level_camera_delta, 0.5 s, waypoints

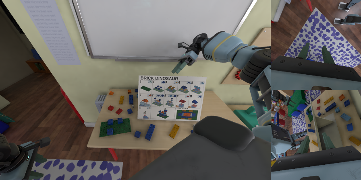R 248 273 499, -63 69 -36, 3 49 87, 46. L -390 485 74, 1 100 0, 42 -1 -91, 43. Base. Camera 564, 0 65 76, 100 0 0

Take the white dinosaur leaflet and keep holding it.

R473530484 L500500500 B500500500
